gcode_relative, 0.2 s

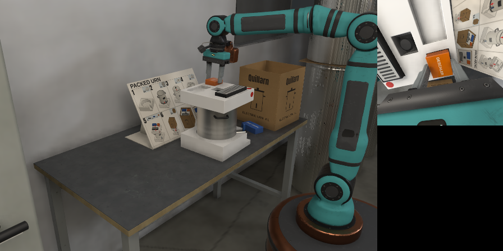R 606 63 278, 5 5 -100, 100 -7 4, 51. Base. Camera -159 1285 646, 55 -74 -38, -80 -59 0

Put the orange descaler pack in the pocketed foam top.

G91 G1 X1.8 Y1.3 Z-3.3 A-1.1 B0.7 C0.5 S41.1
